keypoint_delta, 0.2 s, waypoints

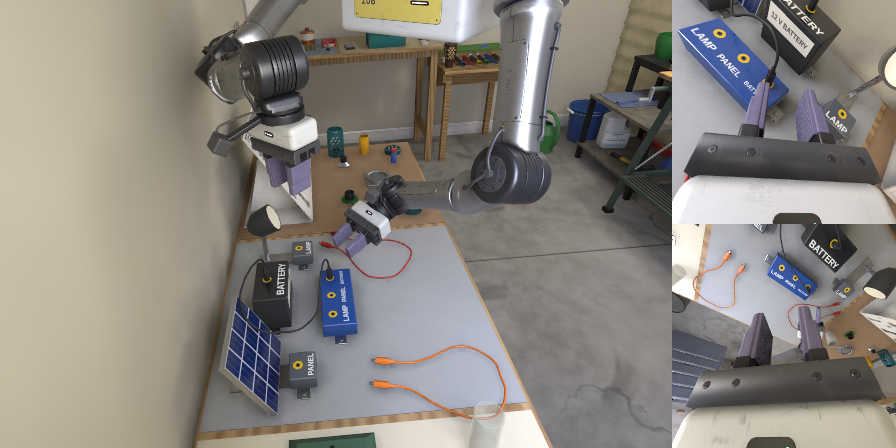R -92 333 608, 0 100 0, -75 0 66, 32. L -16 609 796, -72 35 -60, -67 -15 73, 33. Base. Camera 697, -3 57 82, 100 6 0

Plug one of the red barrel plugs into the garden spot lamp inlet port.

R500500500 L486474519518525486537544502 B500500500
